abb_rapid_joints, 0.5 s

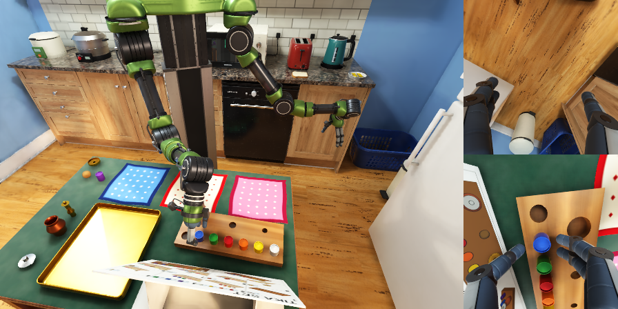R joints -12 29 83 -25 -82 -140, 674 -134 863, -1 1 -100, -86 51 2, 49, tips 0 -34 145, 12 32 146, -12 32 146. L joints 65 31 64 -38 -110 -74, 253 740 772, 0 0 -100, -100 0 0, 126, tips 0 75 145, 12 -74 147, -12 -74 147. Torso joints 561. Base. Camera 1105 -161 1534, -74 25 -63, 32 95 0
T_ROB_R: MoveAbsJ [-12.5,29.1,83.3,-25.4,-82.2,-140.2], vmax, fine, tool0;
T_ROB_R: g_MoveTo 49.3;
T_ROB_R: Set_thumb [0.0,-34.0,145.0];
T_ROB_R: Set_index [11.5,32.4,146.2];
T_ROB_R: Set_middle [-11.5,32.4,146.3];
T_ROB_L: MoveAbsJ [65.0,31.4,63.9,-38.3,-110.0,-73.7], vmax, fine, tool0;
T_ROB_L: g_MoveTo 126.1;
T_ROB_L: Set_thumb [0.0,75.2,145.4];
T_ROB_L: Set_index [11.5,-74.1,146.5];
T_ROB_L: Set_middle [-11.5,-74.1,146.5];
Set_torso [561.5];
Set_base [0.0,0.0,0.0];

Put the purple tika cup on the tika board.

T_ROB_R: MoveAbsJ [-10.9,26.4,92.6,-25.8,-88.2,-142.7], vmax, fine, tool0;
T_ROB_R: g_MoveTo 52.5;
T_ROB_R: Set_thumb [0.0,-35.5,145.0];
T_ROB_R: Set_index [11.5,34.4,146.2];
T_ROB_R: Set_middle [-11.5,34.1,146.3];
T_ROB_L: MoveAbsJ [65.0,31.3,64.0,-38.3,-110.1,-73.8], vmax, fine, tool0;
Set_base [-0.1,-0.1,0.0];
